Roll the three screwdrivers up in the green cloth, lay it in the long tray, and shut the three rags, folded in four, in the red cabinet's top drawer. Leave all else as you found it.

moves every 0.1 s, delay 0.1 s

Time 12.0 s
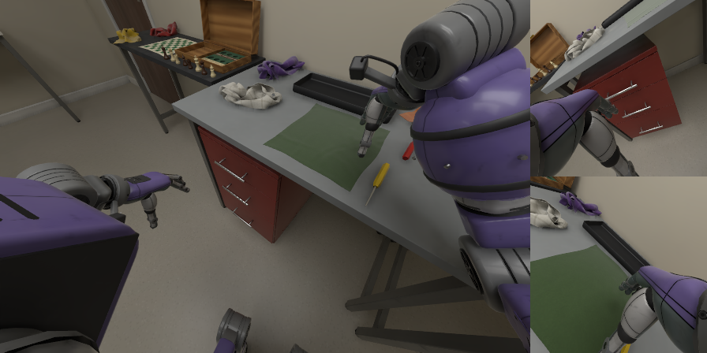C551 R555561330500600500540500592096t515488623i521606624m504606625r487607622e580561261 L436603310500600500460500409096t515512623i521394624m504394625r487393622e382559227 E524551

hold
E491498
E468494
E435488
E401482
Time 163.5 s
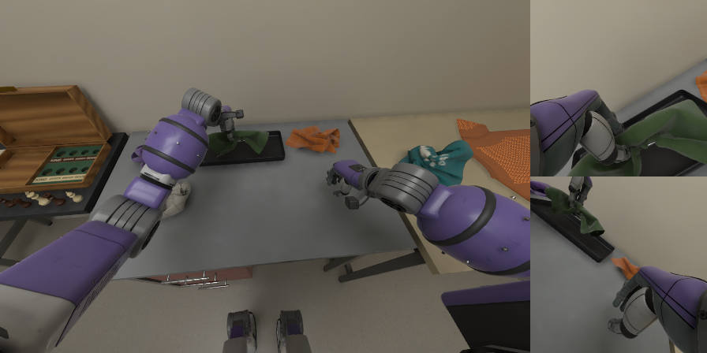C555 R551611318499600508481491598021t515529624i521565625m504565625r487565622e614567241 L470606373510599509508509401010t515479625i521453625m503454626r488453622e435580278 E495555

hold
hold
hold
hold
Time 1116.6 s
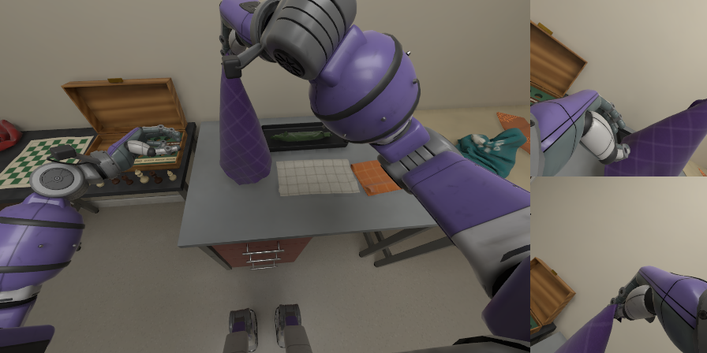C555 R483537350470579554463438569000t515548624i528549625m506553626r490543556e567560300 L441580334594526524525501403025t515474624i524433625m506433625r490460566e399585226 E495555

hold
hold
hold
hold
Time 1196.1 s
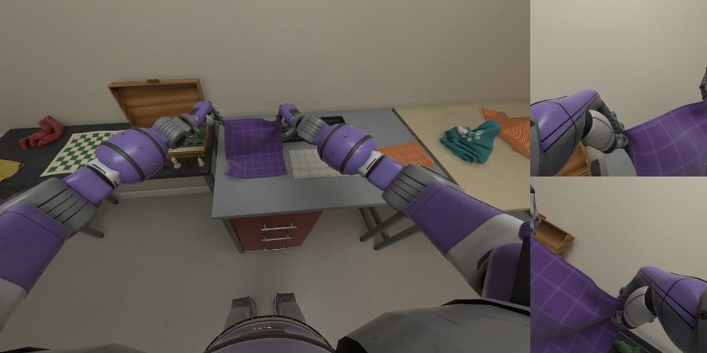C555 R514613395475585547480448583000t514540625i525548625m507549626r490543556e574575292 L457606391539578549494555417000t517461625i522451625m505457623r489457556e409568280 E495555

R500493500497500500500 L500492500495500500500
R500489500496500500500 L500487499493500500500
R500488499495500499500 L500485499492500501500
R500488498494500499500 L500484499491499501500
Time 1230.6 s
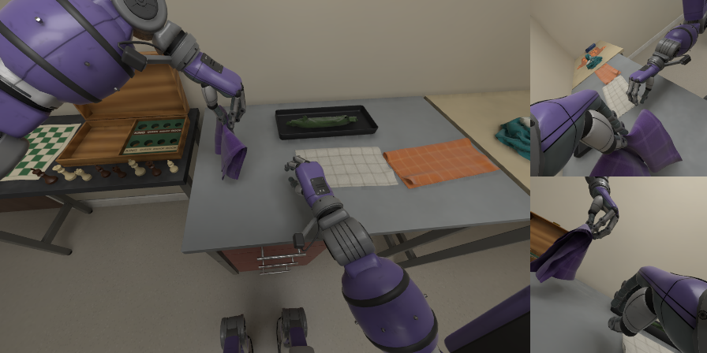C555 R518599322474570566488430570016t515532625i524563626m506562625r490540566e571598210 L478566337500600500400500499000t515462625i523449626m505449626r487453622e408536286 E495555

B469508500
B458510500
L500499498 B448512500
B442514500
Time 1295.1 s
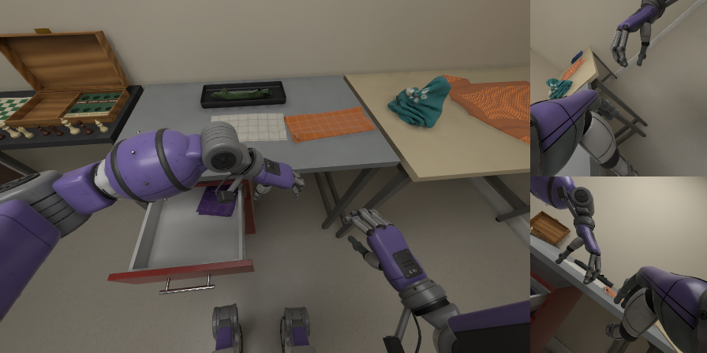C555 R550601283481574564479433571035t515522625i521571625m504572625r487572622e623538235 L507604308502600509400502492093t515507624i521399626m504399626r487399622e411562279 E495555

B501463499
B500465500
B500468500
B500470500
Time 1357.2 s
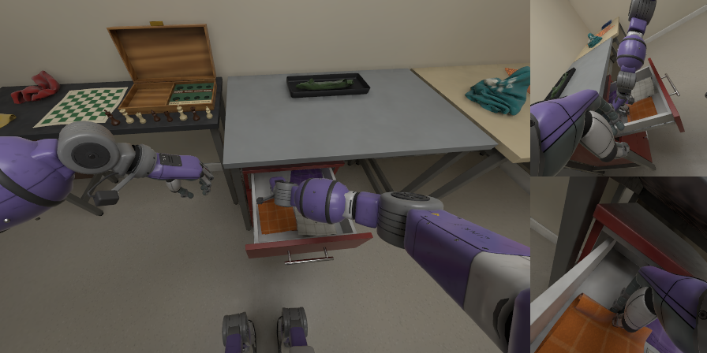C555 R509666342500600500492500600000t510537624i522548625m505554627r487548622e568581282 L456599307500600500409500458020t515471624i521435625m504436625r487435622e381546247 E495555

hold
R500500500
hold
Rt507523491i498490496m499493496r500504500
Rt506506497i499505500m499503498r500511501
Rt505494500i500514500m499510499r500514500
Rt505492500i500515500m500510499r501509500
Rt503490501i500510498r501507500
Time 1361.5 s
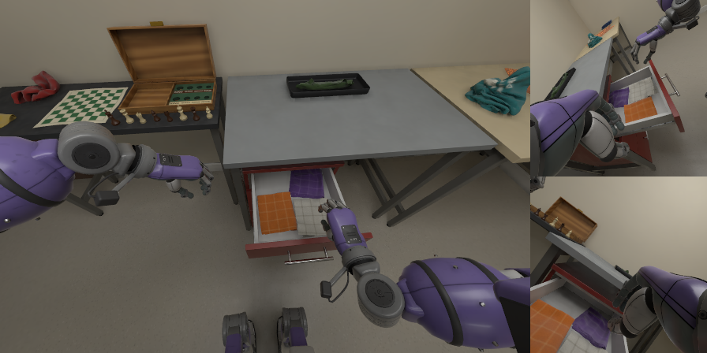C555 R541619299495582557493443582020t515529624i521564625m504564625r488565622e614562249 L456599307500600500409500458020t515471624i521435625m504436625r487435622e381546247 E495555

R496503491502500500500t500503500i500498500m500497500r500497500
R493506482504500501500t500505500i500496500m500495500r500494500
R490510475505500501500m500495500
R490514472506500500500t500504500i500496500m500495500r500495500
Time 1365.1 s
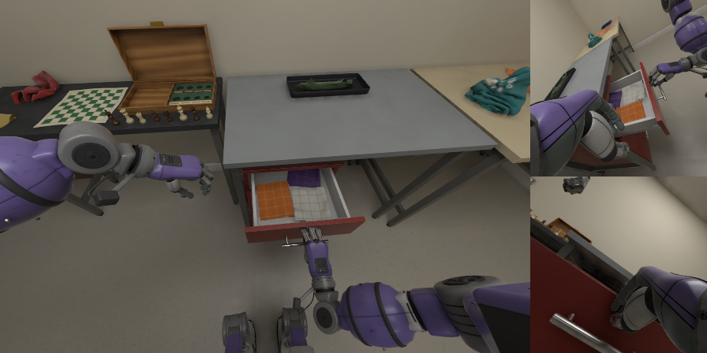C555 R534652297494557582495418557004t515537624i522557625m504555625r488557622e589591246 L456599307500600500409500458020t515471624i521435625m504436625r487435622e381546247 E495555

R498500524
R498500524
R498499524
R498499521
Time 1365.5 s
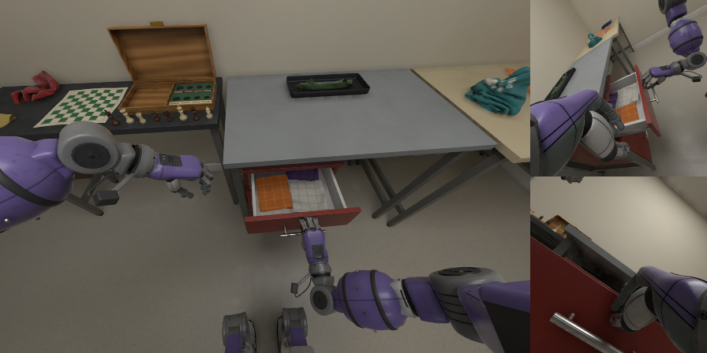C555 R533652306494557582495418557004t515537624i521557625m504556625r488557622e588590250 L456599308500600500409500458020t515471624i521435625m504436625r487435622e381546247 E495555

R499499516
R500500509
R500500503
hold
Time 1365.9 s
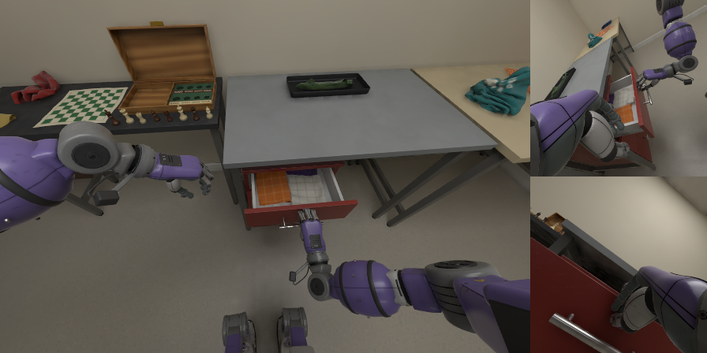C555 R532652313494557582495418557005t515537624i521557625m504557626r488557622e587590252 L456599307500600500409500458020t515471624i521435625m504436625r487435622e381546247 E495555

R500500501
R500500502
R499500507
R499500513
R498501519501500500500m500503501
R498501522e493499512
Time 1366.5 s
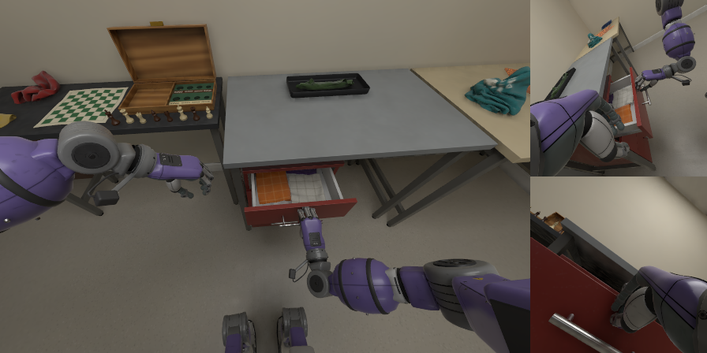C555 R532652315494557582495418557004t515537624i521557625m504557626r488557622e586590253 L456599308500600500409500458020t515471624i521435625m504436625r487435622e381546247 E495555

R498500523501500500500
R498500523m500502501
R498500522501500500500
R498500521
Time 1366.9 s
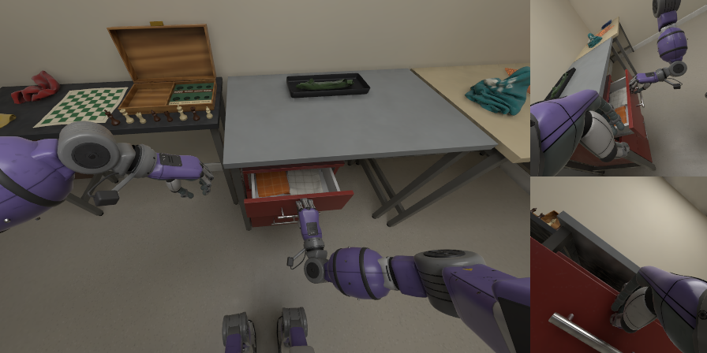C555 R531652324494555583496417555004t515537624i521557625m504556625r488557622e583590257 L456599307500600500409500458020t515471624i521435625m504436625r487435622e381546247 E495555

R499500520501500500500
R499501519501500500500
R499501518501500500500m499503501
R499500518501500501500
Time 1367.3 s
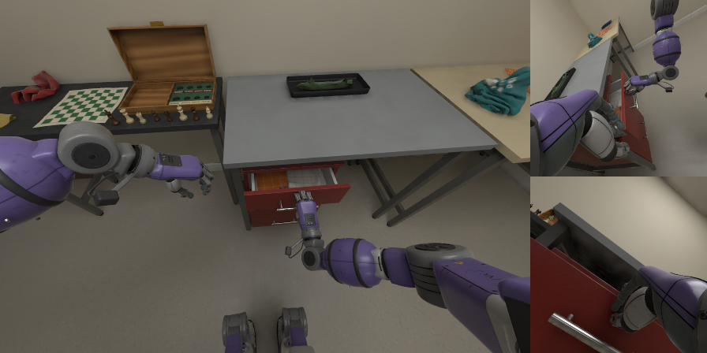C555 R531652332494554584496416553004t515537624i521556625m504556625r488557622e580591260 L456599308500600500409500458020t515471624i521435625m504436625r487435622e381546247 E495555

R499500517501500500500
R499500516501500500500
R499500516501500500500
R499500515501500500500i501500501
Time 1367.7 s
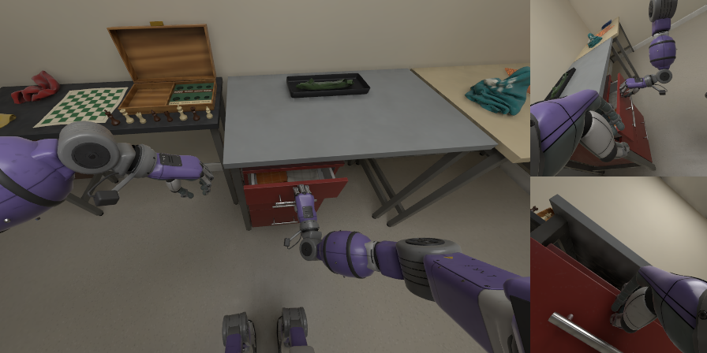C555 R530652339493552585496415552004t515537624i521556625m504556625r488557622e576591263 L456599308500600500409500458020t515471624i521435625m504436625r487435622e381546247 E495555

R499500514501500500500i501501501
R499500513501500500500m500504501
R499500512502500500500
R499500512
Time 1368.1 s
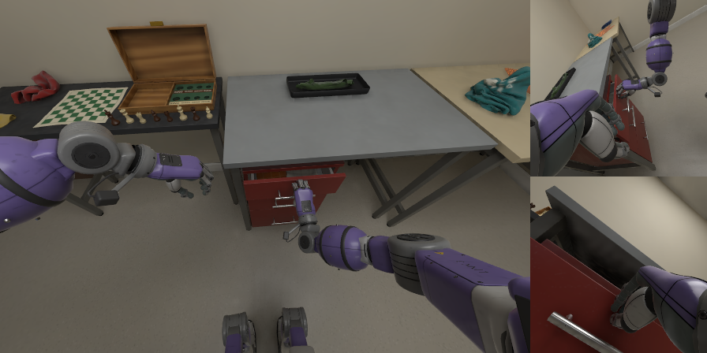C555 R530652344493550586496414550003t515537624i521555625m504556625r488557622e573591265 L456599308500600500409500458020t515471624i521435625m504436625r487435622e381546247 E495555

R499500511501500500500
R499500510501500501500i500503500
R499500509
R499500509501500500500i500503501m500503502
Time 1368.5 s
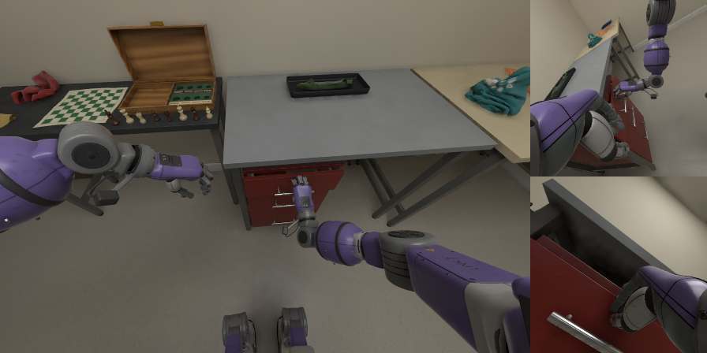C555 R530652349493548587496413548004t515537624i521555625m504557625r488557622e569592266 L456599307500600500409500458020t515471624i521435625m504436625r487435622e381546247 E495555

R499500507
R499500505501500500500
R499500502501500500500
Rm500501500
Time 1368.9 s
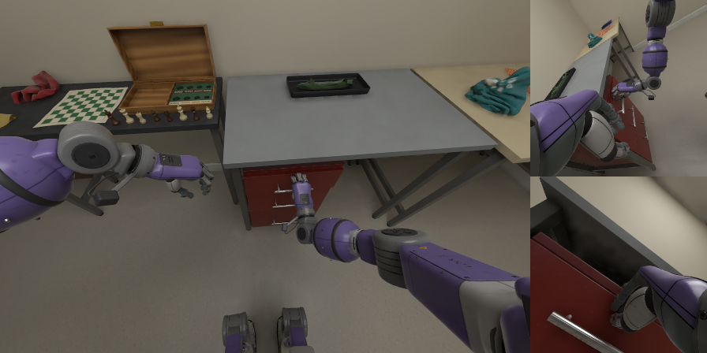C555 R529652351493547588496412547006t515537624i521557626m504558626r488557622e566592267 L456599307500600500409500458020t515471624i521435625m504436625r487435622e381546247 E495555

Ri500499499m500498499
R500501500
Rm500498499
hold
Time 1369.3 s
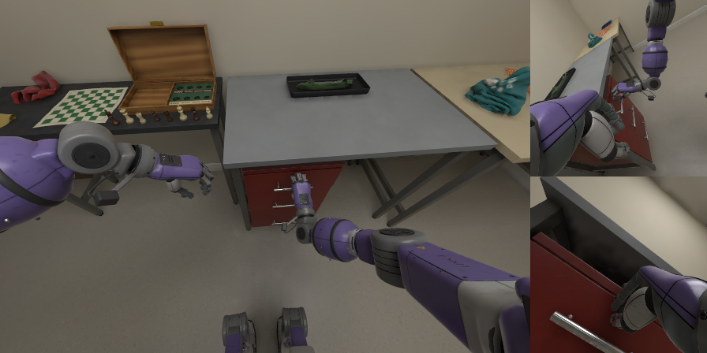C555 R529652352493547588496412547005t515537624i521557625m504558626r488557622e565592268 L456599307500600500409500458020t515471624i521435625m504436625r487435622e381546247 E495555

hold
R500500501
R500500502
R500500503
R500500503
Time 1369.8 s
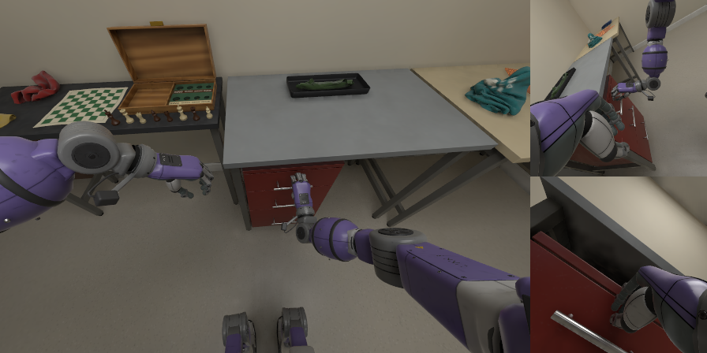C555 R529652352493547588496412547005t515537624i521557625m504557625r488557622e565592268 L456599307500600500409500458020t515471624i521435625m504436625r487435622e381546247 E495555

R500500503
R500500502
hold
R500500501
hold
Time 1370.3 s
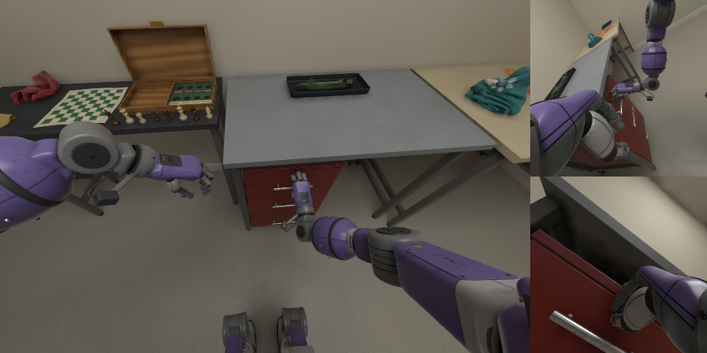C555 R529652353493547588496412547005t515537624i521557625m504557625r488557622e564592268 L456599307500600500409500458020t515471624i521435625m504436625r487435622e381546247 E495555

hold
hold
R500500501
R499500502
R499500502
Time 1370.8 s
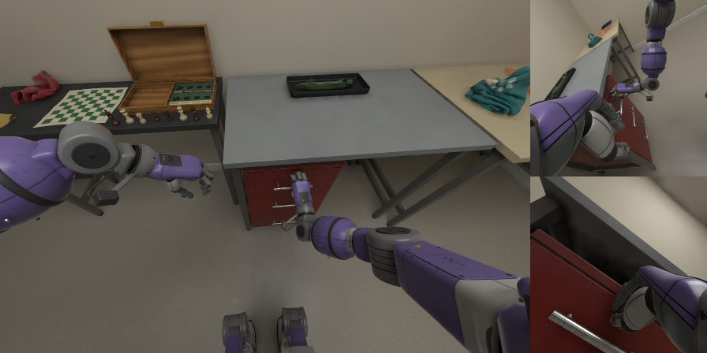C555 R529652354493547588496412547005t515537624i521557625m504557625r488557622e564592268 L456599307500600500409500458020t515471624i521435625m504436625r487435622e381546247 E495555

R500500501
hold
hold
R501497492
R502495483e520496497
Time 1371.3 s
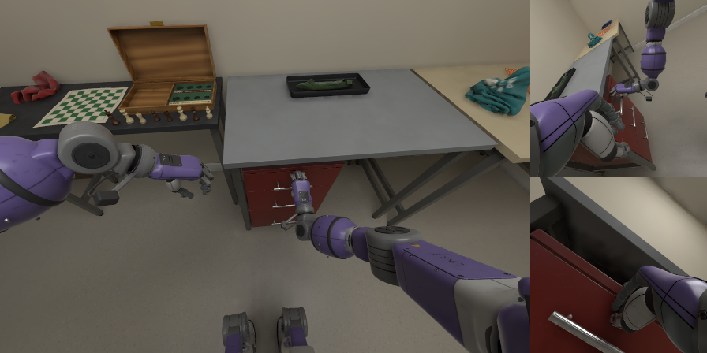C555 R529652354493547588496412547005t515537624i521557625m504557625r488557622e563592269 L456599307500600500409500458020t515471624i521435625m504436625r487435622e381546247 E495555

R505493475
R506491471
R507490469
R507490470
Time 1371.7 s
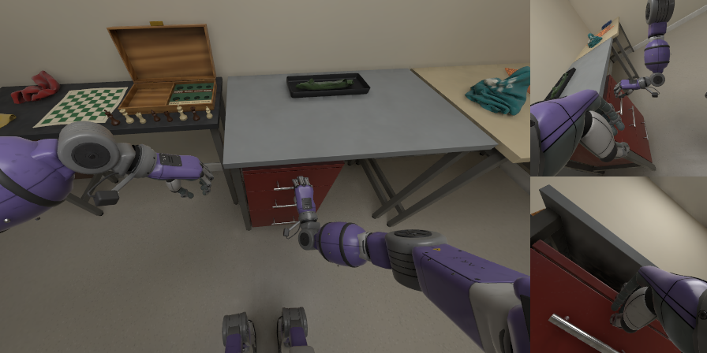C555 R531649344493547588496412547005t515537624i521557625m504557625r488557622e574590266 L456599307500600500409500458020t515471624i521435625m504436625r487435622e381546247 E495555

R509490471499500500500
R510490472498500500500
R513489473497499500500
R515490473497499500500
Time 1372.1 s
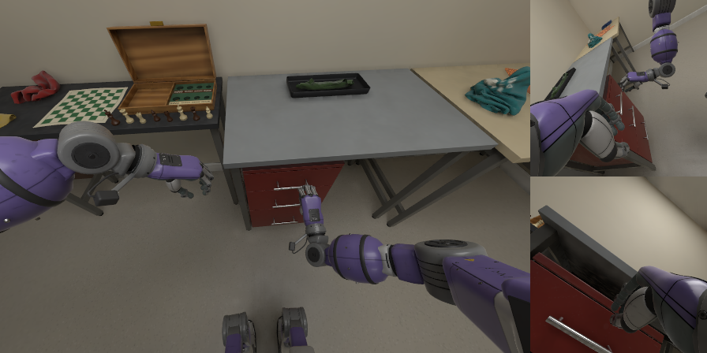C555 R534644332494549587496413549005t515537624i521557625m504557625r488557622e585588260 L456599307500600500409500458020t515471624i521435625m504436625r487435622e381546247 E495555

R517489475498500500500e524486491
R518490475498500500500e522486492
R521490476497500500500
R523490476497500499500
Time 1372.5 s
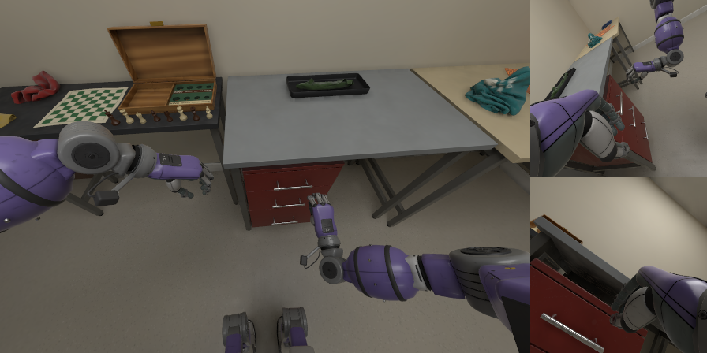C555 R541640321493552585496415552005t515537624i521557625m504557625r488557622e596582256 L456599308500600500409500458020t515471624i521435625m504436625r487435622e381546247 E495555

R525489477498500500500
R525490478498500500500
R521491483498500500500
R516494488
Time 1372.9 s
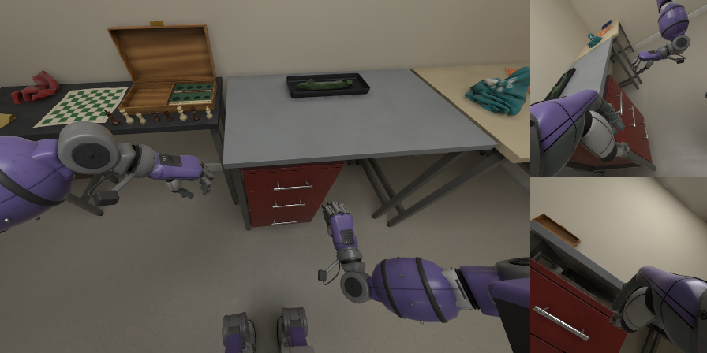C555 R552636310493556583496417556005t515537624i521557625m504557625r488557622e606574250 L456599307500600500409500458020t515471624i521435625m504436625r487435622e381546247 E495555

R509497494
R503499498500500500500
hold
hold
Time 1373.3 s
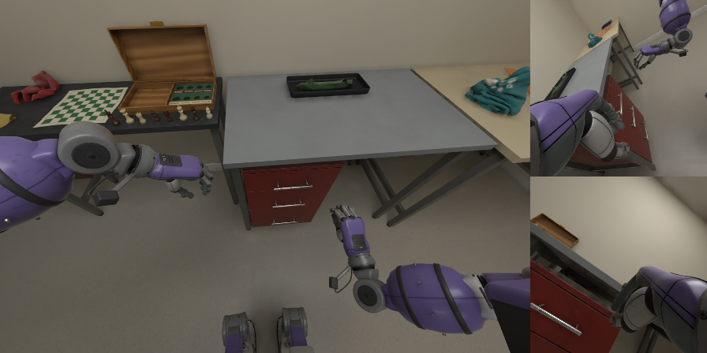C555 R556634307494557582496418557005t515537624i521557625m504557625r488557622e609571248 L456599307500600500409500458020t515471624i521435625m504436625r487435622e381546247 E495555

Rt500493500i500506500m500506500r500506500 Lt500506500i500494500m500494500r500494500
Rt500488500i500512500m500512500r500511500 Lt500512500i500489500m500488500r500490500
Rt500484500i500516500m500512499r500515500 Lt500516500i500484500m500484500r500484500
Rt500483500i500517500m500513500r500516500 Lt500517500i500483500m500483500r501487500
Rt500482500i500517500m500515500r500518500 Lt500517500i500483500m500483500r500485500
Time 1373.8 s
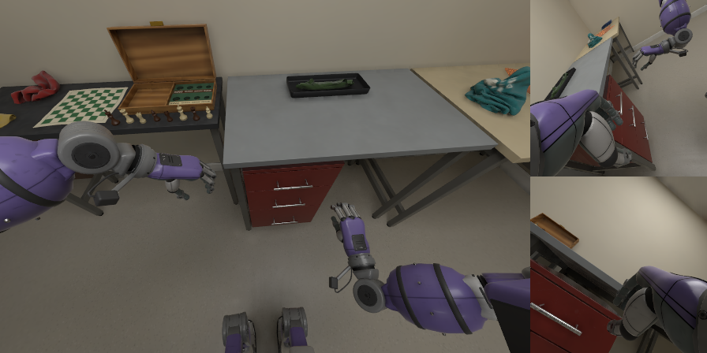C555 R556634307494557582496418557031t515524624i521571625m504569625r488570622e609571248 L456599307500600500409500458048t515485624i521421625m504421626r487422622e381546247 E495555

Rt500482500i500517500m500517501r500514500 Lt501518500i500486501m500483500r500482500
Rt500482500i500516500m500519500r500516500 Li500488500m500488500r500485499
Rt500485500i500514500m500518500r500515499 Lt500507500r500491499
Rr500511499
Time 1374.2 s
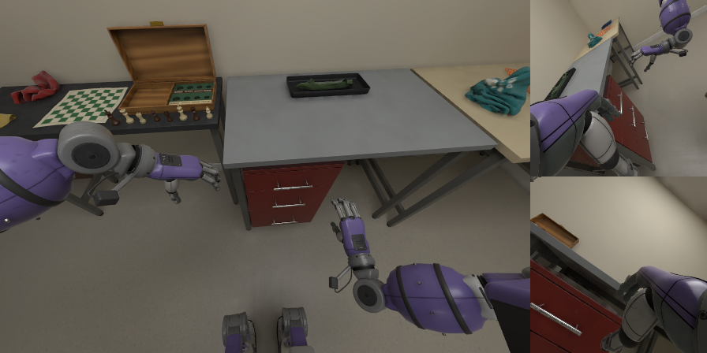C555 R556634307494557582496418557076t515501625i521593625m504591625r488592622e609571248 L456599307500600500409500458087t515505625i521402626m504402626r488402622e381546247 E495555

Rm500505500
Rr500502500
hold
hold
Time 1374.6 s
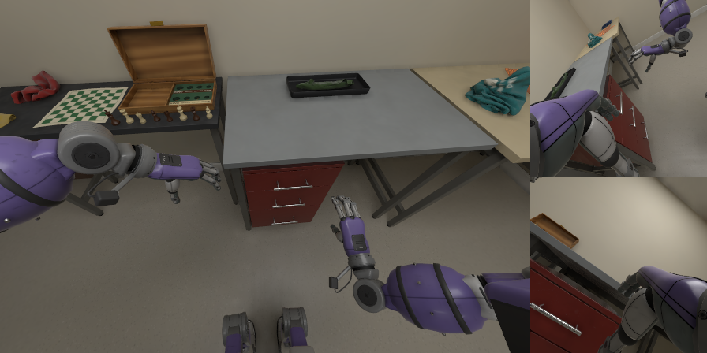C555 R556634307494557582496418557090t515494624i521599625m504599625r488600621e609571248 L456599307500600500409500458090t515506625i521401625m504401626r487400621e381546247 E495555

hold
hold
hold
hold
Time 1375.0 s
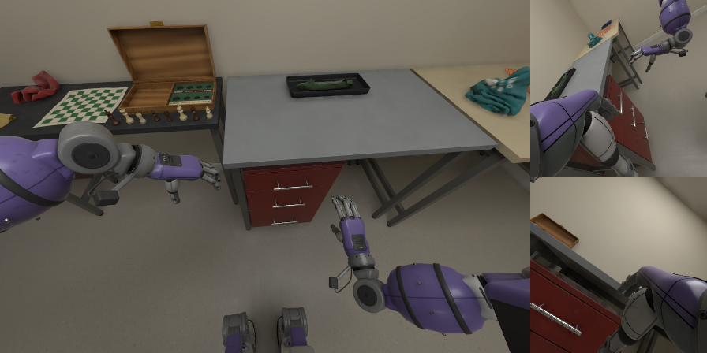C555 R556634307494557582496418557090t515494624i521599625m504599625r488600621e609571248 L456599307500600500409500458090t515506625i521401625m504401626r487400621e381546247 E495555

hold
hold
hold
hold
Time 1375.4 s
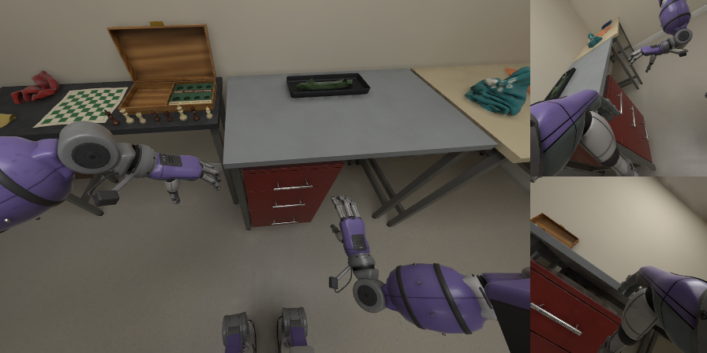C555 R556634307494557582496418557090t515494624i521599625m504599625r488600621e609571248 L456599307500600500409500458090t515506625i521401625m504401626r487400621e381546247 E495555

done
